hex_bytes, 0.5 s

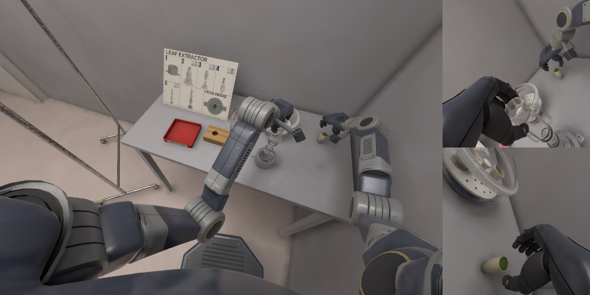R 508 612 513, 25 94 22, -36 -12 93, 51, tips 15 13 125, 21 80 126, 4 80 126, -12 80 122, -27 82 109. L 206 441 396, 20 95 22, -64 30 -71, 35, tips 15 -20 124, 22 -72 125, 4 -69 125, -12 -64 122, -27 -67 110. Base. Camera 704, 0 83 56, 100 0 0

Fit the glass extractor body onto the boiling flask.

8008008008008008007818008008008008008008008008008008008008008008007DA81F84E7FB80881BC9A800800800800800800800800800800800800800800800800800800
